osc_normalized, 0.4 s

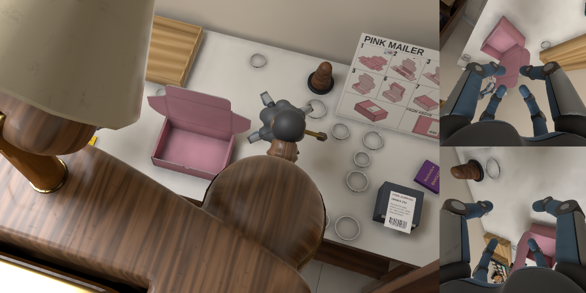R 580 -203 1003, 46 12 -88, -65 73 -24, 117, tips 0 -69 179, 68 0 179, 0 68 179, -69 0 179. L 458 245 1094, 33 -55 -77, 8 83 -55, 50, tips 0 34 179, 34 0 179, 0 -35 179, -35 0 179. Base. Camera -91 -246 2301, 39 13 -91, 29 -96 -1

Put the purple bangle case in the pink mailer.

[-0.009, -0.001, 0.004, 0.000, -0.004, 0.000, -0.21, 0.000, 0.000, 0.000, 0.000, 0.000, 0.000, 0.000, 0.000, 0.000, 0.000, 0.000, 0.000, -0.012, -0.002, 0.006, 0.000, -0.004, 0.000, 0.49, 0.000, 0.000, 0.000, 0.000, 0.000, 0.000, 0.000, 0.000, 0.000, 0.000, 0.000, 0.000, 0.102, 0.000, 0.000]
